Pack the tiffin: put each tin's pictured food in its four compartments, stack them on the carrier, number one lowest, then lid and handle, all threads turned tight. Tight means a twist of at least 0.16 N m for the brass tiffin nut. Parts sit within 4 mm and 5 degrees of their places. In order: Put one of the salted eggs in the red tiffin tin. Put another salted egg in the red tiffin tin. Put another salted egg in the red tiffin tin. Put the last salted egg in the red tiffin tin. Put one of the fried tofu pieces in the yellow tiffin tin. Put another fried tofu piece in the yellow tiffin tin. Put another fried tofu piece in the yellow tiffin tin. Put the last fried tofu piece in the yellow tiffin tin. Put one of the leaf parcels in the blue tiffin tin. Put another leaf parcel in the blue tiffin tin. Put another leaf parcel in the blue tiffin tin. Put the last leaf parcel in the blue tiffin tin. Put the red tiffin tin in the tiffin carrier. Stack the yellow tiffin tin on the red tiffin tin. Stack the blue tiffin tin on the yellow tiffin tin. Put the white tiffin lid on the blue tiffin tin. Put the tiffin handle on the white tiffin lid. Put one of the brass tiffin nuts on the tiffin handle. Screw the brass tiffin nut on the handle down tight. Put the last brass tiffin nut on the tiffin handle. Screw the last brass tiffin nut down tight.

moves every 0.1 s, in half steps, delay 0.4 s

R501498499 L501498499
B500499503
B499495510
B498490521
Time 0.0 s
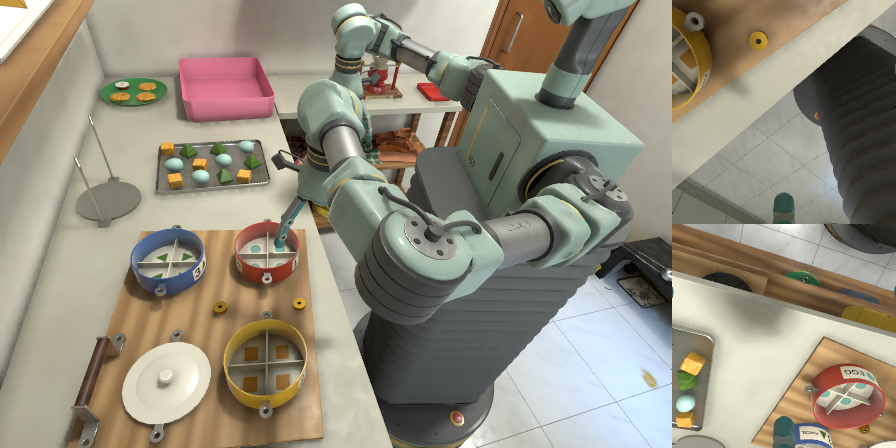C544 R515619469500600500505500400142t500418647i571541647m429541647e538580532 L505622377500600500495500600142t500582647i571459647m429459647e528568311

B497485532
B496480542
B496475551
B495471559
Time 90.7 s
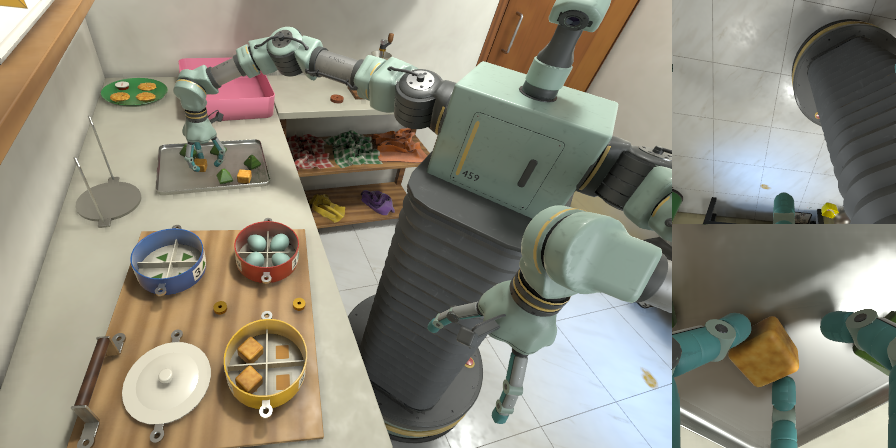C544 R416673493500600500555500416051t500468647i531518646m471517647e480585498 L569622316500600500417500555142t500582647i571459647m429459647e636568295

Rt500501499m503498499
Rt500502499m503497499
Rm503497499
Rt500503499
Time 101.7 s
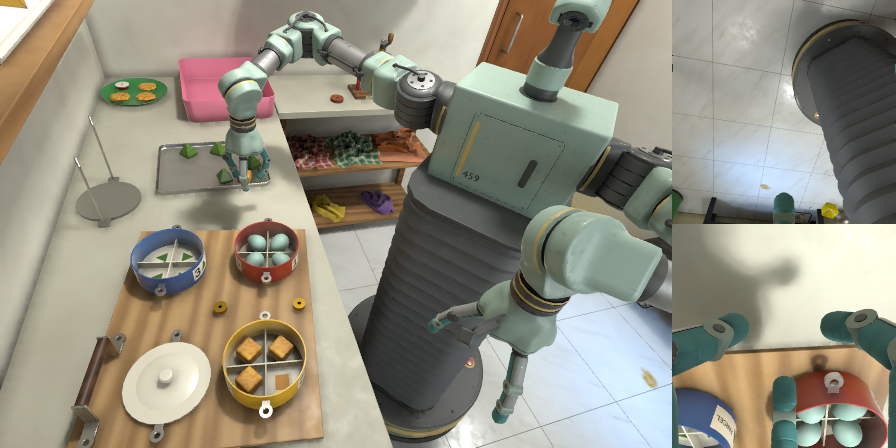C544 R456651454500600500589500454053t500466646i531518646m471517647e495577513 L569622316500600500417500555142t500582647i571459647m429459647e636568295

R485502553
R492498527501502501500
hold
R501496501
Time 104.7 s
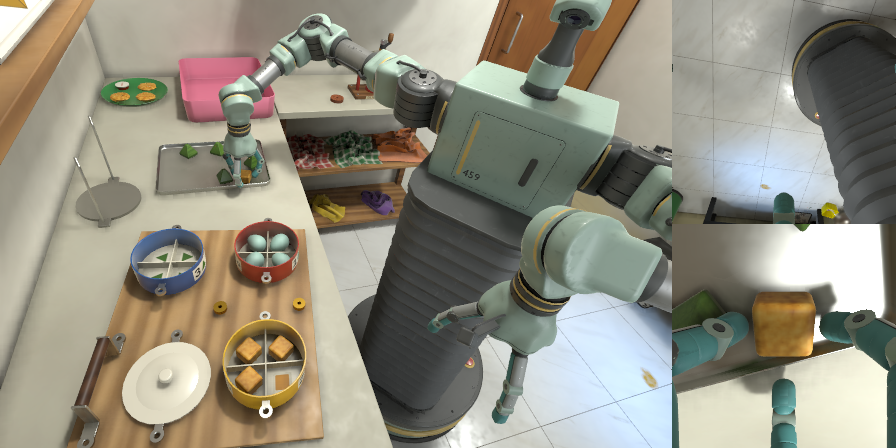C544 R448673479500600500584500446053t500466647i530517647m469518646e498581516 L569622316500600500417500555142t500582647i571459647m429459647e636568295

Ri498499500
R503498500t500501500i497498500
Rt500502500
Rt500502499
Rt500502499i497498500
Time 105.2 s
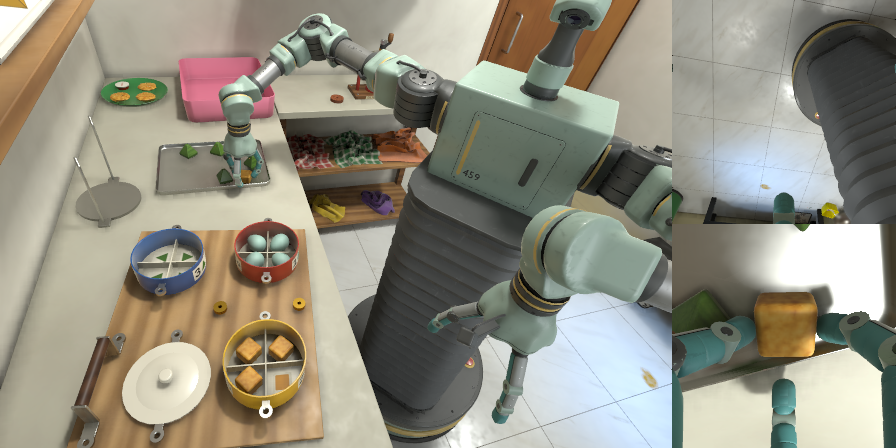C544 R448673479500600500584500446049t500471647i528516648m469518646e498581516 L569622316500600500417500555142t500582647i571459647m429459647e636568295

Rt500502499
R501496501
R503490500
R503478500
R503454500
R504432499
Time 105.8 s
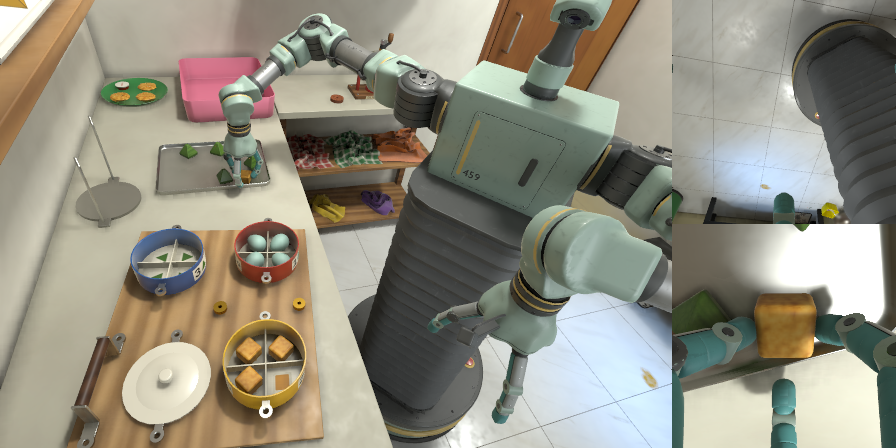C544 R448673479500600500584500446047t500472646i526515649m469518646e498581516 L569622316500600500417500555142t500582647i571459647m429459647e636568295

R509416486500498500500e515480510
R515414466500494500500e504484502
R521428438500490500500
R529448412500484500500
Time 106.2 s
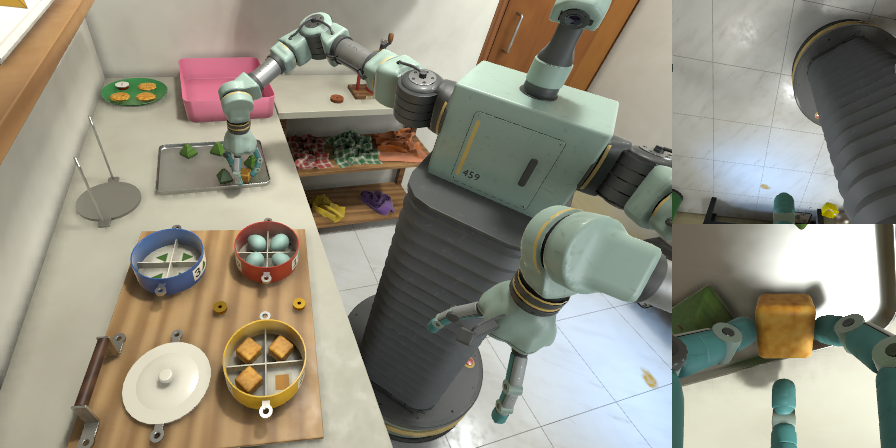C544 R448670479500600500584500446046t500472646i525515649m469518646e499580517 L569622316500600500417500555142t500582647i571459647m429459647e636568295

R537468391500480500500
R540480379500478500500
R543486374500478500500
R544486372499478499500
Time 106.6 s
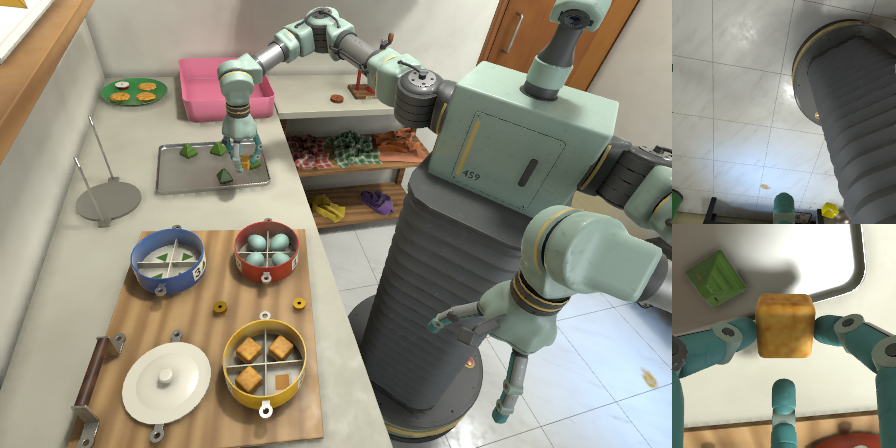C544 R450654472500600500587500450046t500472646i525515649m469518646e500576517 L569622316500600500417500555142t500582647i571459647m429459647e636568295

R545486374499478499500
R544488375499478499500
R543492374500478500500
R541494372500478500500
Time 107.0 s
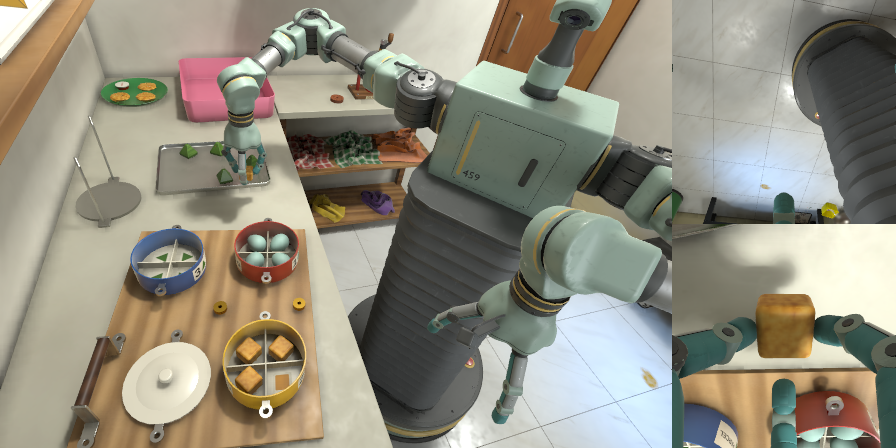C544 R456651453500600500592501460046t500472646i525515649m469518646e492577511 L569622316500600500417500555142t500582647i571459647m429459647e636568295

R543494371500478500500
R544494372500476500500
R544494372499476501500e449528374
R543496374497478500500
